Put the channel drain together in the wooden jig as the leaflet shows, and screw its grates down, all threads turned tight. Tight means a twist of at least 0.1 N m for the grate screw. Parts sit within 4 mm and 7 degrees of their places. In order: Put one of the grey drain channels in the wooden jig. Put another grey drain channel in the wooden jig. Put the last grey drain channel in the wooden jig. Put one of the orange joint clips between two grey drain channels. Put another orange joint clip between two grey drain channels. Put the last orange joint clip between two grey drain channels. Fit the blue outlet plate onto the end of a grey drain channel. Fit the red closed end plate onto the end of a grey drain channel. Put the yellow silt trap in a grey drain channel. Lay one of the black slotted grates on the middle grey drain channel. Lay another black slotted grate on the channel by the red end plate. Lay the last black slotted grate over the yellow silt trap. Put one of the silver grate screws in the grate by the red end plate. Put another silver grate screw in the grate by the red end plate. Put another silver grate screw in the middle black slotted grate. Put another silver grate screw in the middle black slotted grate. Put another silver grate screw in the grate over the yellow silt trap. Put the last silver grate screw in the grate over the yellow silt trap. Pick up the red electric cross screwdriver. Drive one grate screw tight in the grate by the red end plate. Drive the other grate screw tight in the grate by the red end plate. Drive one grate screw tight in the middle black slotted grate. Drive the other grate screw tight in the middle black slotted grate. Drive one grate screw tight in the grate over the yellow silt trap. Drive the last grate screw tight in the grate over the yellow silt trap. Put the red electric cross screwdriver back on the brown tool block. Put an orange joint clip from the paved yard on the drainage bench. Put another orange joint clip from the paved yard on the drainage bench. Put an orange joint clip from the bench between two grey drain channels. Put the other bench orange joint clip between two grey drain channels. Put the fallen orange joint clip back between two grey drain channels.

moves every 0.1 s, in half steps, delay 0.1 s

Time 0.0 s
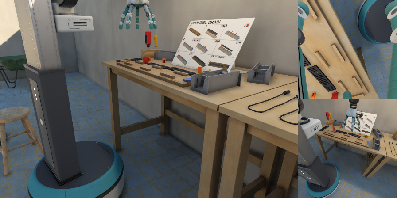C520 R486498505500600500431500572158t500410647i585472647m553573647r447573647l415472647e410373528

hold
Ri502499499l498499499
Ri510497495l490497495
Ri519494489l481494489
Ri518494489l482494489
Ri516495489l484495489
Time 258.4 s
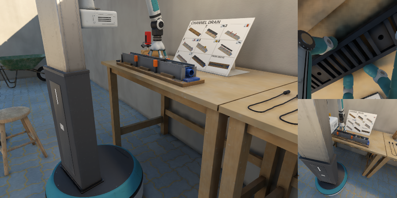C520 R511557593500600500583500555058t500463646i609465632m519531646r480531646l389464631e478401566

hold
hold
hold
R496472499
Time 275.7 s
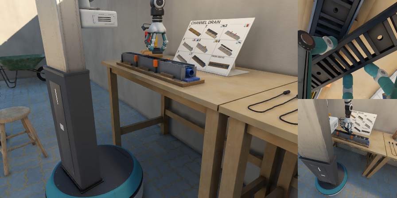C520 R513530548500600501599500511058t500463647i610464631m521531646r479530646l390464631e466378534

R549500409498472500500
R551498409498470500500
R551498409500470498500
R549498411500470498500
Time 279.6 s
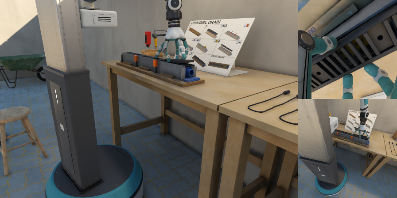C520 R532537501505600492583500555058t500463647i610464631m521531646r479530646l390464631e479386513

hold
R496496501
hold
hold
Rt500489500m504506500r495507500
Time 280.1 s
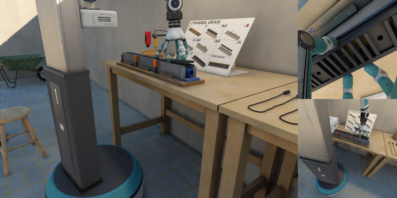C520 R532537501504600493584500555058t500463647i610464631m521531646r479530646l390464631e479386513

Rt500487500r495506500
Rt500487499m504505499
R498500500t500492500m506507500r495507500
Rt500501500i501499499m504504500r497503500l496499496
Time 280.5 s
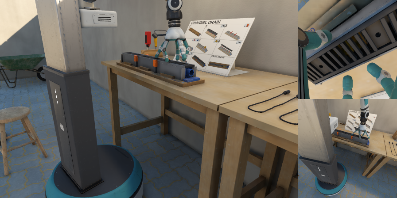C520 R532537501504600493584500555077t500449646i610464631m525536645r474537646l390464631e479386513

Rm503502501
Rt500504500m501500501l496499496
Ri501500499l496499496
Rl496499496
Rl496499496
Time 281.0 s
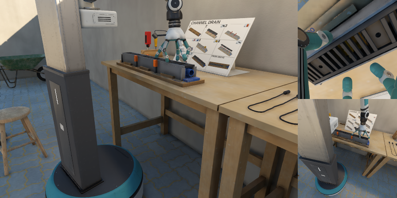C520 R532537501504600493584500555078t500453646i611464630m528539646r472538646l387463629e479386513

Rl496499496
Rl496499496
hold
R498494499
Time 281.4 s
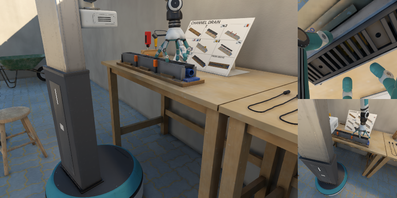C520 R532537501504600493584500555078t500453646i612464629m528538646r472538646l383462624e479386513

R498490499
R498482499
R498474500
R498466500504500501500
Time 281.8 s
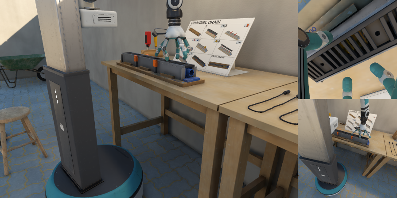C520 R532534501504600493583500555078t500453646i612464629m528538646r472538646l382462624e476384513

R498458500507500504500
R500452498508500506500
R500454498508500506500
R498468499
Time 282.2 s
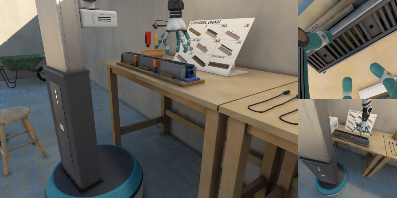C520 R532524501501600498583500555078t500453646i612464629m528538646r472538646l382462624e471380513

R498484500504500501500
R498494500
hold
hold
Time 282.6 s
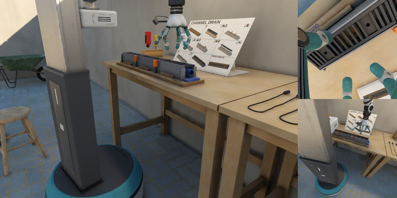C520 R532522501500600500583500555078t500453646i612464629m528538646r472538646l382462624e470380512

hold
Rt500498501m501501501r499502501
Rt500491503m507509503r493509503l501500501
Rt500472503i501500500m515520503r485520503l503501503
Rt500464500i500500501m521529500r479529500l505501505
Rt500471498i500500501l504501504
